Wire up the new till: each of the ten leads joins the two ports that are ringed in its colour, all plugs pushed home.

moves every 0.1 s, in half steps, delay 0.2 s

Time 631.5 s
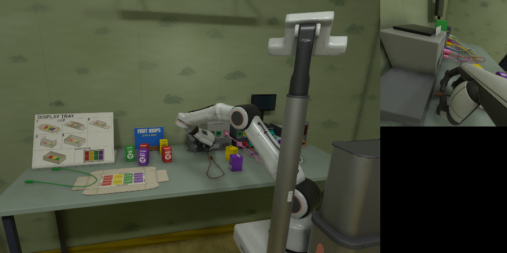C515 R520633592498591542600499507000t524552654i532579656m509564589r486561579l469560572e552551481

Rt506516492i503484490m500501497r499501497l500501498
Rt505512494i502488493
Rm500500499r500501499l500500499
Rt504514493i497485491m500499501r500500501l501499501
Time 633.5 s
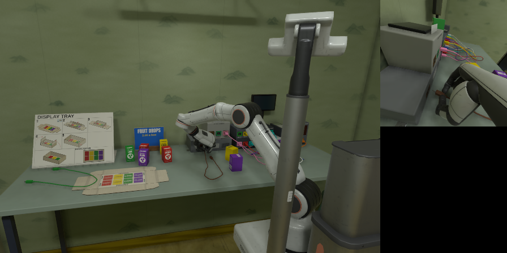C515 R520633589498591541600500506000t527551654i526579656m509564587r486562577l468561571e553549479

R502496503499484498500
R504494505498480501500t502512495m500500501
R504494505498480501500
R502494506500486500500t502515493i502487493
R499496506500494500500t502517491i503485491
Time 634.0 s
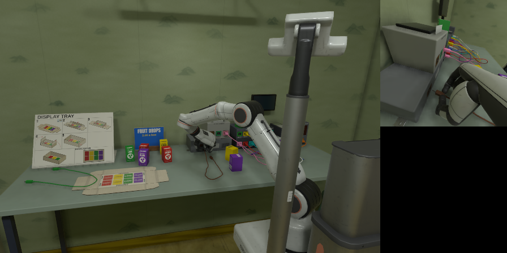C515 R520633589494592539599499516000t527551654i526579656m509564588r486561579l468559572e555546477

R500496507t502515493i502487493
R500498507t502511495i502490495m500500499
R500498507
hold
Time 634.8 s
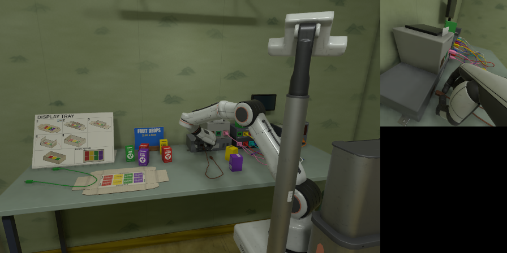C515 R520633592492592539598499522000t526551654i526579656m509564588r486561579l468559572e556546477

Rt504522488i505480488
Rt504525486i505478486
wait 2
R501500504
R503500508
R502500509
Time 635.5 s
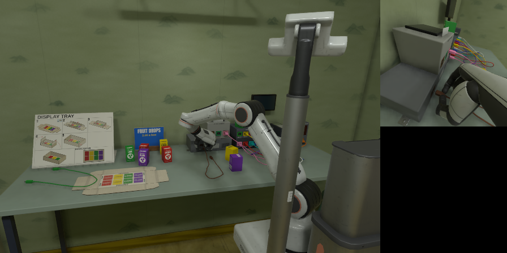C515 R519633592492592539598499521000t526551654i526579656m509564589r486561579l468559572e555547478

R503498508500502500500
R502498506
R502498509501502502500
R500498510500502500500
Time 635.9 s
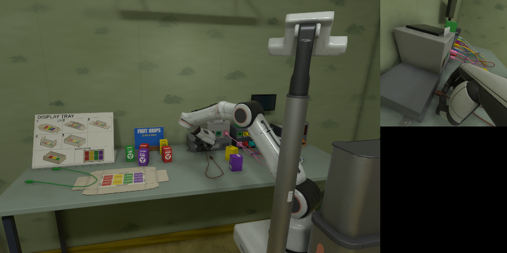C515 R519633593493592539598499521000t526551654i526579656m509565589r486561579l468559572e555548479

R501498512500502500500
R500500513500502500500
R500500513500502500500
R498500511
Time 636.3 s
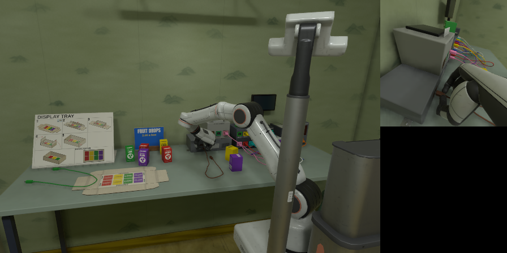C515 R519633594493592539598499519000t525551654i526579657m509565589r486561579l468559572e554549480

R502498509
R502498506
hold
hold
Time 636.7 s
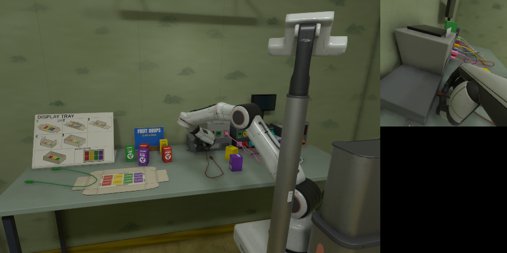C515 R519633596493592539598499518000t526551654i526579657m509565589r486561579l468559572e553550481

hold
R503498500
R503498498
R502498496
R504498495
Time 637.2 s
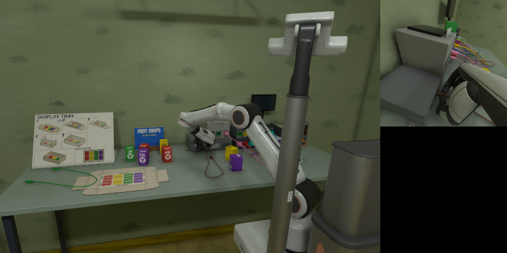C515 R519633596493592539598499518000t526551654i526579657m509565589r486561579l468559572e553550481

R503498498
R502498503t503523488i504480487
R500498507t503522488i504480488
R498498511t503518491i503484491m500500499
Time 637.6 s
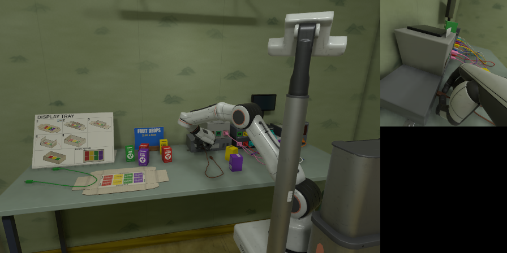C515 R519633596493592539598499518000t526551654i526579657m509565589r486561579l468559572e554550481

R498498511t503520490i503481489
R500498510500500500500t504522488i504479487
Rt505524486i505477485m500500501
hold
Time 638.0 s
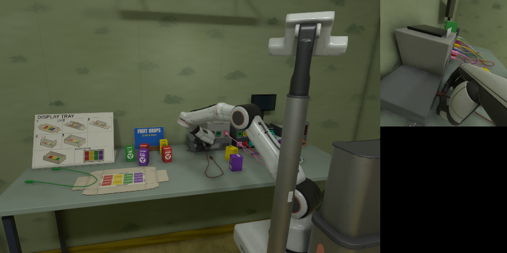C515 R519633596494592539598499518000t525551654i526580657m509565588r486561579l468559572e553551481

Rt504519490i504482489
R500498507500498500500t501507497i501493497m500500499
Rt500499500i500501500
Rt500498500
Rt501497500i500502500
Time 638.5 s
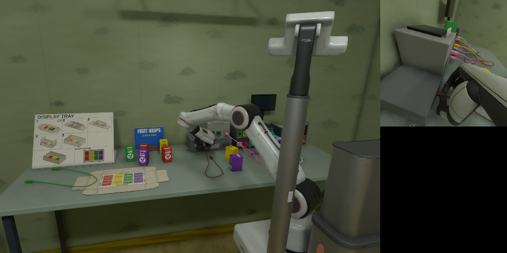C515 R519633596494592539598499517000t525551654i526580657m509565589r486561579l468559572e553551481

R503496500t501498500i500502500
R503490498t500496500i499504500
R502480496t500497500
R502472493t500498500i500504499m500498506r500499502l500499502
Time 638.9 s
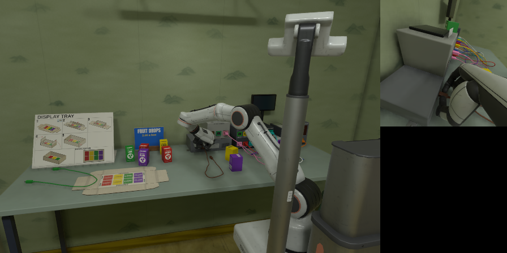C515 R519633597494592539598499518003t525549654i526582657m509564588r486561579l468559572e553551482

R506464478t500501501i500502500m500497510r500497509l501497507
R509462463501500502500t500501501i500501500m499498512r500498506l501498505
R512466456503502500500m499499510r500496506l502498508
R510478457503504500500m500500503r500497505
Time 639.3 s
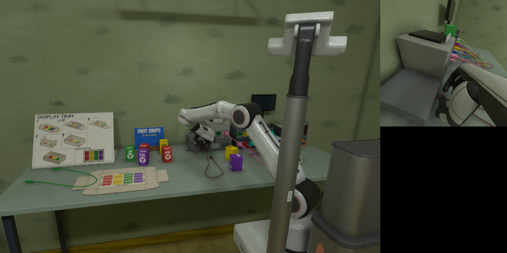C515 R519628595493592539598499518007t525546654i525587656m509562593r486560582l468558574e554549480

R507488470m500500503l501499506
R507492482m500501503r500500503l500500503
R504498492m500500503r500500502l500500502
R502498496500500500500m500501502r500501502
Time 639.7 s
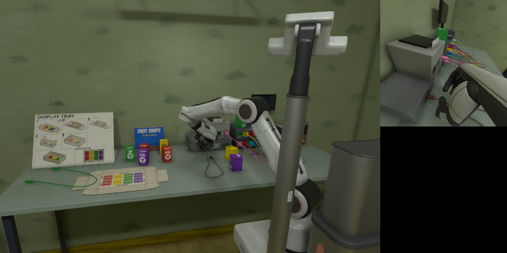C515 R521623587493591541599500517006t525547655i525587657m509561601r486556590l470556582e558542473

Rr500501502
Rr500501502
R503500498t500497500i500502500m500500501
R509504483
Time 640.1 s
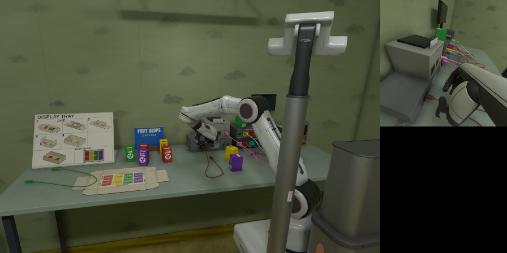C515 R521622586493591541599500517006t525547655i525587657m509562605r486557592l469556584e558541472

R516508468
R522510453
R524514446500498500500
R521514449
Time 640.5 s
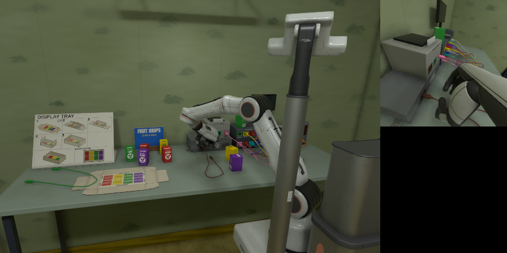C515 R523624583493591541599500517010t525544655i525589657m509562605r486557594l469556584e559539470

R519512455
R516508465
R513504475
R508502487
